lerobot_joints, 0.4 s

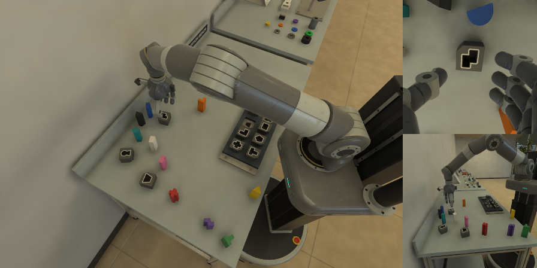R joints 3 60 -45 84 30 66 25, 601 -328 113, 0 0 -100, -24 -97 0, 64, tips 0 -45 176, 30 43 178, 0 42 178, -30 43 178. Torso joints 882. Base. Camera 461 321 927, -4 -52 -85, -100 1 3
{"j1.pos": 2.6, "j2.pos": 60.3, "j3.pos": -45.4, "j4.pos": 83.9, "j5.pos": 30.1, "j6.pos": 66.1, "j7.pos": 25.2, "grip.pos": 42, "thumb_x.pos": 0.0, "thumb_y.pos": -44.9, "thumb_z.pos": 176.0, "index_x.pos": 30.3, "index_y.pos": 42.7, "index_z.pos": 178.2, "middle_x.pos": 0.0, "middle_y.pos": 42.4, "middle_z.pos": 178.3, "ring_x.pos": -30.3, "ring_y.pos": 42.7, "ring_z.pos": 178.0, "t1.pos": 881.9, "forward.pos": 0.0, "left.pos": 0.0, "turn_left.pos": 0.0}

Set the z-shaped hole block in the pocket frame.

{"j1.pos": 4.0, "j2.pos": 65.3, "j3.pos": -43.1, "j4.pos": 82.2, "j5.pos": 34.2, "j6.pos": 62.1, "j7.pos": 27.0, "grip.pos": 42, "thumb_x.pos": 0.0, "thumb_y.pos": -44.5, "thumb_z.pos": 176.0, "index_x.pos": 30.3, "index_y.pos": 42.6, "index_z.pos": 178.3, "middle_x.pos": 0.0, "middle_y.pos": 42.3, "middle_z.pos": 178.3, "ring_x.pos": -30.3, "ring_y.pos": 42.5, "ring_z.pos": 178.1, "t1.pos": 881.9, "forward.pos": 0.0, "left.pos": 0.0, "turn_left.pos": 0.0}
